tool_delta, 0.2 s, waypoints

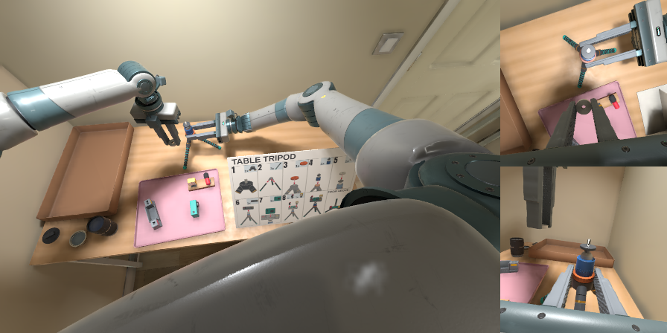R -255 673 538, -99 14 -10, -10 0 100, 40. L -285 591 435, 0 100 0, 100 0 -3, 30. Base. Camera 1611, 0 87 49, 100 0 0

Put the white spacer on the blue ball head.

R500500500500499500490 L596523490501500466494 B500500500
